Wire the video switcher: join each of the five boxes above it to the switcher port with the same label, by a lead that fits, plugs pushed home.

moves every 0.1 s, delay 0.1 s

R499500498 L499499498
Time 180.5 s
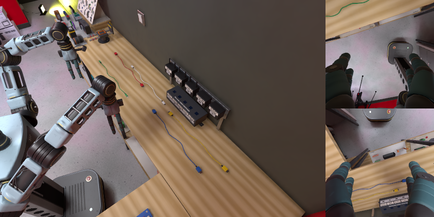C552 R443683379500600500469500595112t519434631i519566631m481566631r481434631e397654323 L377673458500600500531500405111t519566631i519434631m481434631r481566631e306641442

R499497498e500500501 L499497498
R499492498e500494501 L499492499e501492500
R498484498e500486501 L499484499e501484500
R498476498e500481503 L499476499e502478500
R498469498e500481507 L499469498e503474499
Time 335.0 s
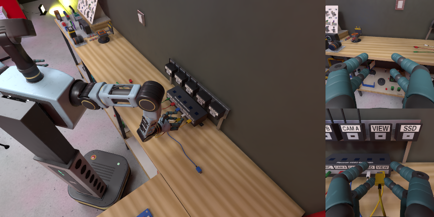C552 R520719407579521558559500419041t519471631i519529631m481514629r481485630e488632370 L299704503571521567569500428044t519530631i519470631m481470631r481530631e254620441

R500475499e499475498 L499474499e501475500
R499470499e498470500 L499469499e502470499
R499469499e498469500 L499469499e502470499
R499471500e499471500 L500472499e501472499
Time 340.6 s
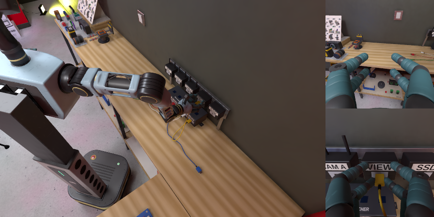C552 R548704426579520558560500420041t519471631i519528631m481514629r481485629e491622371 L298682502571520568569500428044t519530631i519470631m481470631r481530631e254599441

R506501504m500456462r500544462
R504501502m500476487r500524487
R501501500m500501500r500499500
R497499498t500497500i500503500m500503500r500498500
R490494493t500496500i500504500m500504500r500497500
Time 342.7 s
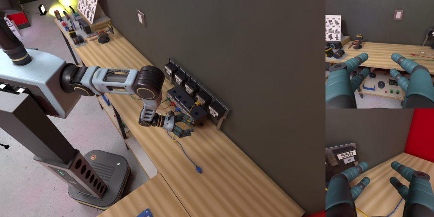C552 R534700375597520484484500401044t519470631i519530631m481530631r481471631e488615368 L299682503571521567569500428044t519530631i519470631m481470631r481530631e254599441

R517517457500524500500
R517519458500524501500
R517521458501524501500
R516526461501524501500
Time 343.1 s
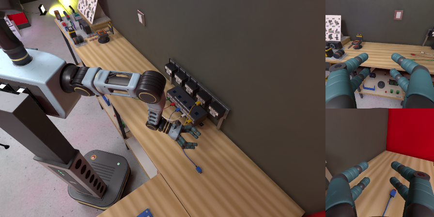C552 R540706360589520458458499409044t519470631i519530631m481530631r481471631e490621369 L299682503571521567569500428044t519530631i519470631m481470631r481530631e254599441

R515531464501524500500
R512537471500524501500
R509542479500524501500
R506545488501523501500
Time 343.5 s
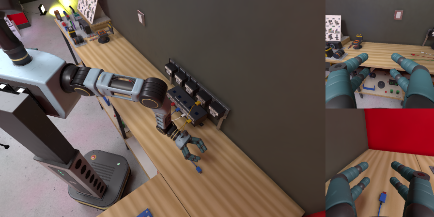C552 R545715349576520438437500422044t519470631i519530631m481530631r481471631e491630371 L299682503571521567569500428044t519530631i519470631m481470631r481530631e254599441

R503546494501521500500
R501541498501516500500
R499534500501511500500
R498521500
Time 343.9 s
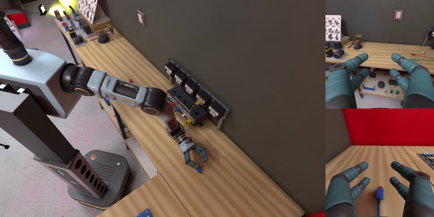C552 R547732345557520420419500442044t519470631i519530631m481530631r481471631e489652377 L299682503571521567569500428044t519530631i519470631m481470631r481530631e254599441

R498510500
hold
hold
hold
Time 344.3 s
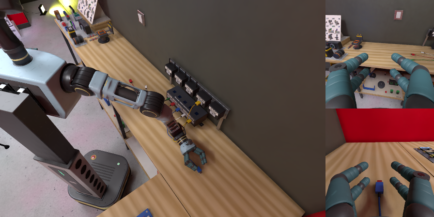C552 R546736346554521419417500444044t519470631i519530631m481530631r481471631e488654378 L299682503571521567569500428044t519530631i519470631m481470631r481530631e254599441

hold
hold
R500500499
hold
R500501500
R500500500
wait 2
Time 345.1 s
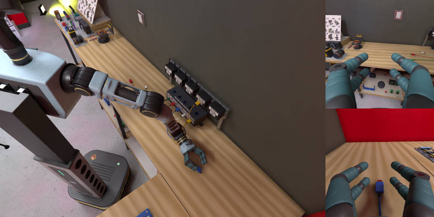C552 R547736346554521419417500444044t519470631i519530631m481530631r481471631e488655378 L299682503571521567569500428044t519530631i519470631m481470631r481530631e254599441

R499510499500501500500t500505500i500495500m500496500r500504500e497511508
R498519499500502500500t500511498i500483496m500483496r500516496e492522512
R499523500t500504500i500496500m500496500r500504500
R499519500t500515495i500477492m500477492r500522492
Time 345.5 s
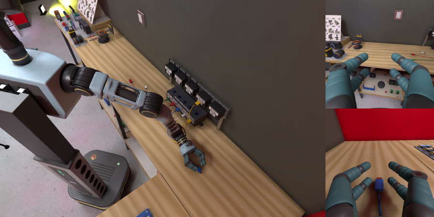C552 R546741345553521418416500446026t519478630i519520630m481520630r481480629e486660381 L299682503571521567569500428044t519530631i519470631m481470631r481530631e254599441

R499512500t500497501i500505501m500505501r500495502
Rm500507502
Rm500510503r500490503
Rt500497501m500505501r500495501
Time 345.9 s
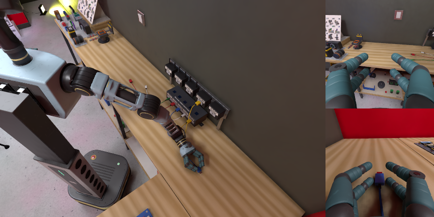C552 R546744346553521418416500446031t519476631i519523630m481524631r481476631e484664383 L299682503571521567569500428044t519530631i519470631m481470631r481530631e254599441

Ri500502501r500499500
hold
Rt500511500i500489500m500489500r500511500
R499500499500499500500t500511497i500484495m500484495r500516495
R499500499500498500500t500526488i500462480m500462480r500538480
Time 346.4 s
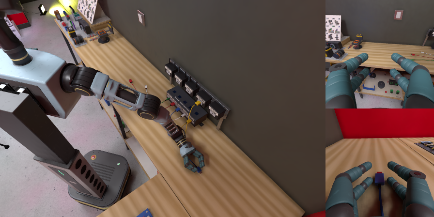C552 R546744346553521418416500446024t519480631i519520631m481521631r481479631e484664382 L299682503571521567569500428044t519530631i519470631m481470631r481530631e254599441

Rt500536476i500452459m500451458r500549458
R499500499t500532477i500459460m500450452r500550452
Rt500523484i500470473m500454461r500546460
Rt500518489i500476481m500459470r500542469
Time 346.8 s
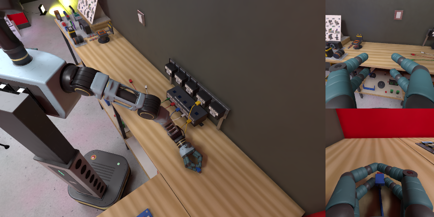C552 R546744346554521419417500444000t519493626i519501623m481515629r481485629e484664382 L299682503571521567569500428044t519530631i519470631m481470631r481530631e254599441

Rt500513493i500483488m500464478r500536477
Rt500507497i500490494m500471485r500529485
Rt500501500i500498499m500479491r500521491
Rt500495502i500507503m500488496r500512496
Rt500489504i500516506m500498500r500503500
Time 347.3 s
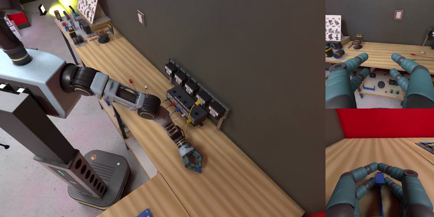C552 R546744346554521419417500444000t519490627i519504624m481516630r481484630e484664382 L299682503571521567569500428044t519530631i519470631m481470631r481530631e254599441

Rm500498500r500502500
Rt500511494i500486491m500472486r500528486
Rt500530481i500461468m500455464r500546464
Rt500534474i500457456m500450450r500551450
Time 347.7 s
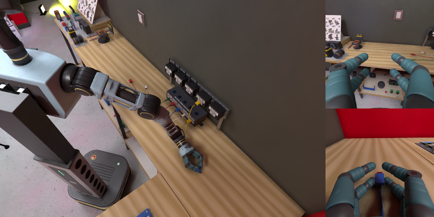C552 R546744346554521419417500444000t519491626i519506625m481515630r481484630e484664382 L299682503571521567569500428044t519530631i519470631m481470631r481530631e254599441

Rt500521486i500470474m500452454r500549454
R500500499t500488505i500505504
Rt500478507i500525509
Ri500525508
Rt500487502i500523506
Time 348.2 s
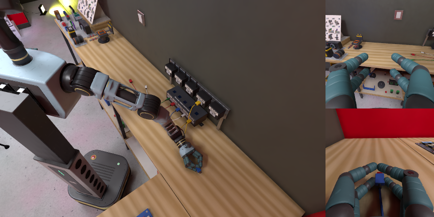C552 R546744346554521419417500444017t519479630i519512627m481515630r481485630e484664382 L299682503571521567569500428044t519530631i519470631m481470631r481530631e254599441

hold
Rt500499500i500505501
hold
hold
